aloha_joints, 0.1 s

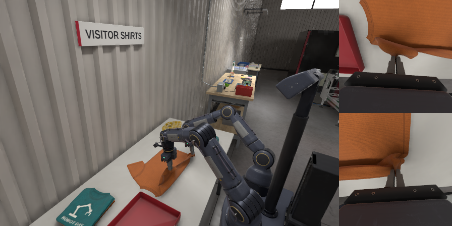R joints 3 53 3 70 -24 76 8, 534 -228 67, -27 -2 -96, 7 -100 0, 4. L joints -20 47 -8 76 -12 70 25, 524 92 136, -13 -1 -99, 7 -100 0, 3. Torso joints 502. Base. Camera 24 853 889, 52 -76 -39, -81 -58 4
[-0.350, 0.821, -0.136, 1.324, -0.202, 1.222, 0.433, 0.03, 0.053, 0.925, 0.058, 1.214, -0.418, 1.318, 0.136, 0.04, 0.502, 0.000, 0.000, 0.000]

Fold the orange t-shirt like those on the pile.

[-0.324, 0.897, -0.134, 1.192, -0.197, 1.282, 0.404, 0.00, 0.049, 0.985, 0.057, 1.105, -0.409, 1.403, 0.115, 0.04, 0.502, 0.000, 0.000, 0.000]
